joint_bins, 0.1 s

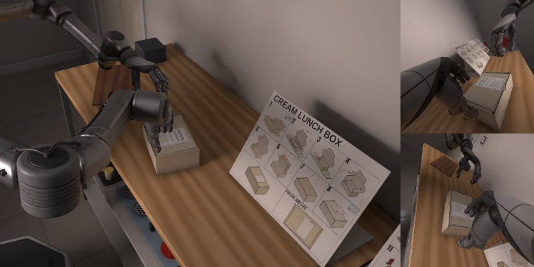R joints 67 67 -71 115 87 -40 -5, 625 -158 169, 5 8 -100, 41 91 9, 63, tips 12 12 134, 25 91 135, 7 91 135, -11 91 132. L joints 64 62 -87 100 -2 4 97, 663 96 156, 9 -50 -86, -68 60 -42, 72, tips 11 -2 134, 25 -91 136, 7 -91 136, -12 -91 131. Torso joints 728. Base. Camera 418 -1110 920, 26 75 -60, 94 -33 0

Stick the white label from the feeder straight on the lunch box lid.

124 139 131 134 124 133 137 170 128 128 128 128 128 128 128 128 128 128 128 128 150 135 105 134 125 129 131 203 127 130 128 128 125 128 128 125 128 128 125 128 128 128 128 128
